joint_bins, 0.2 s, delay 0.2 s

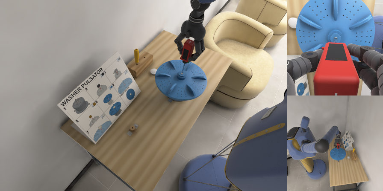R joints 140 38 -117 127 -71 34 -3, 574 -170 315, 0 1 -100, -100 3 0, 35, tips 0 -28 176, 15 29 177, -15 30 178. Torso joints 604. Base. Camera 334 503 940, 34 -45 -82, -80 -60 0

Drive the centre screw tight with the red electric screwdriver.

128 128 128 128 128 128 128 35 128 128 128 128 128 128 128 128 128 128 128 128 128
